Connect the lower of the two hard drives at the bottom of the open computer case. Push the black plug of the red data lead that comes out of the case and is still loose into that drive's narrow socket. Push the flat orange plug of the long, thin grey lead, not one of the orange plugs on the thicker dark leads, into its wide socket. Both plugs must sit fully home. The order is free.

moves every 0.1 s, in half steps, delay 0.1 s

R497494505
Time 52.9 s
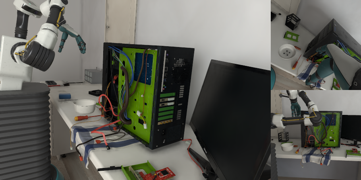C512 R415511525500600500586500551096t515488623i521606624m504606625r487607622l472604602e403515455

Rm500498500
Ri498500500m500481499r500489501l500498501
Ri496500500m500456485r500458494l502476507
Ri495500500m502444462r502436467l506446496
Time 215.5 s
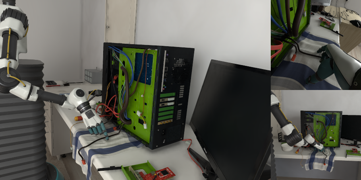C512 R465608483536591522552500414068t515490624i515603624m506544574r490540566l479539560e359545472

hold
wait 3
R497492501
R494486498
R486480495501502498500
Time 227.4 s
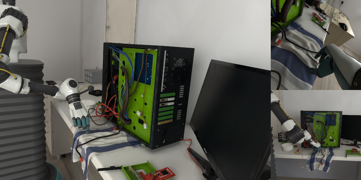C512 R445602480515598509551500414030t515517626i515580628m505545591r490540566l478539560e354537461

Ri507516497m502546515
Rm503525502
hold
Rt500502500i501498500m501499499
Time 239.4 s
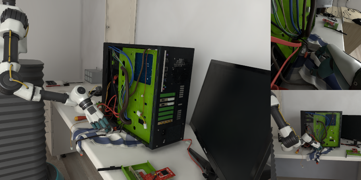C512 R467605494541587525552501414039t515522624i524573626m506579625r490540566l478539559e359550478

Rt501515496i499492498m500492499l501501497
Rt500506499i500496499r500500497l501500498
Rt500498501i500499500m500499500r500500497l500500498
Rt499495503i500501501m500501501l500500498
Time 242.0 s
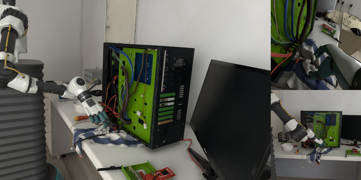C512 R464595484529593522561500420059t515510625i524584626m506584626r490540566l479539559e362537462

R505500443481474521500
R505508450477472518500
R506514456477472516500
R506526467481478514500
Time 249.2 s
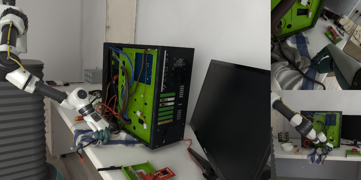C512 R470606459511598516583500444000t514538625i524549625m506550625r490543556l478542551e369527455

R509500477505496496500
R507498483505498496500
R505496489502498497500
hold
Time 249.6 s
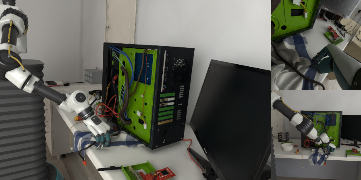C512 R472606455513597520584500446000t514538625i524549625m506550625r490543556l478542551e370526455

hold
R499498502
hold
hold
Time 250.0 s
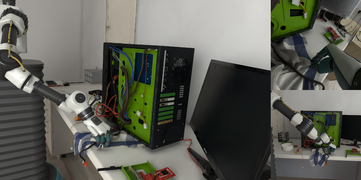C512 R472606454513597520584499446000t514538625i524549625m506550625r490543556l478542551e370526455

hold
hold
R498496503
hold
R498496503
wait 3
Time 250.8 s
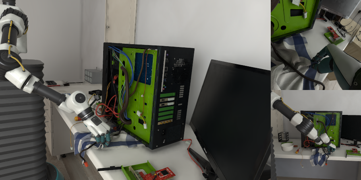C512 R472606454513597520584500446000t514538625i524549625m506550625r490543556l478542551e370526455

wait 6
R503496507503502499500
R509494511504504498500
R515494517507508497500
R520494524508510496500
R521494526509510494500
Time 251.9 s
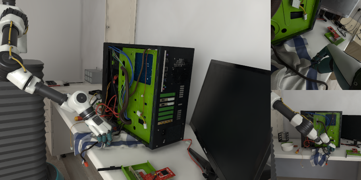C512 R474606456516596523582500443000t514538625i524549625m506550625r490543556l478542551e371527456

R521496529507510493500
R519498528507510493500
R517500529506510495500
R513498524505508496500
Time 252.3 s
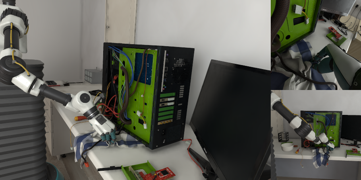C512 R478606462521594527578500438000t514538625i524549625m506550625r490543556l478542551e372532460

R511498520505504496500
R505498511
hold
hold
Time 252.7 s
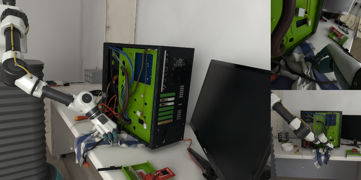C512 R480606465524593529576500436000t514538625i524549625m506550625r490543556l478542551e373534463

hold
hold
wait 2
Rt502517494i497495498m499496497r499499501l500500501
Rt501503498i500507501m500507500r499500503l501498504
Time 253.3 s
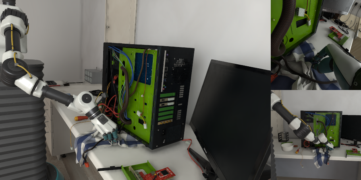C512 R480606465524593529577500436000t514538625i524549625m506550625r490543556l478542551e373534463

Rt501489499i500519501m500519500r500497508l501498506
Rt501484500i501522500m500521501r500498506l501498507
Rt501482500i500520498m500517500r500499504
Rt500490500i500510498m500507500r500500502l500499503
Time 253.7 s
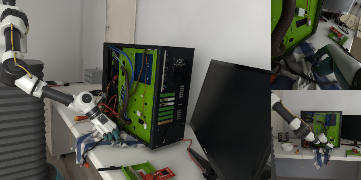C512 R480606465524593529577500436024t515528624i524566626m506568625r490541563l479539558e373534463

Rt500497500i500503500m500502500r500500502
Rr500500502
Rr500500502
hold
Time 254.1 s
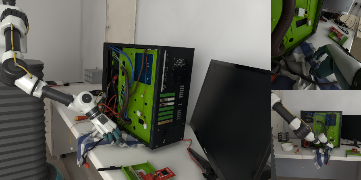C512 R480606465524593529576500436035t515522624i524572625m506572625r490541565l478539559e373534463

hold
hold
hold
hold
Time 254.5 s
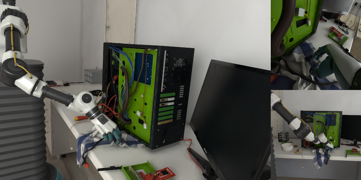C512 R480606465524593529577500436035t515522624i524572626m506572625r490541566l478539560e373534463

R497484505500502500500t500498500i500502500m500502500
R492468504500504500500t500496500i500504500m500504500
R485450507497508501500
R476442510497510501500
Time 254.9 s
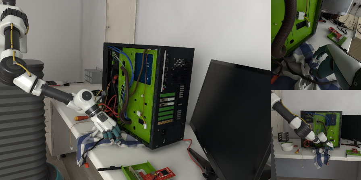C512 R480603465524593529575500434039t515520624i524574626m506575625r490541566l478539560e372533461

R463446518497514501500
R453456526495518504500
R446468533495520507500
R443476536494520508500
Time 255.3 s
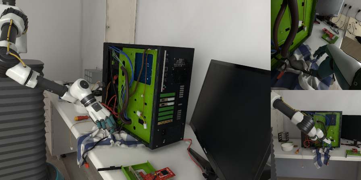C512 R472593468526594523568499426042t515518624i524576626m506576625r490541566l478539560e370523452

R441486537494518508500
R441494539493518510500
R441500539495514511500
R443500543494512513500
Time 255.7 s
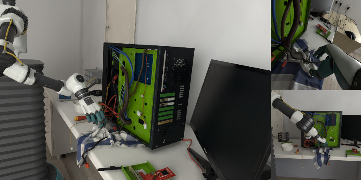C512 R461591475524596516558499418042t515518624i524576626m506576625r490541566l478539560e366522450

R443504543492510512500
R447506541492510512500
R456506535493508510500
R469504527497506508500
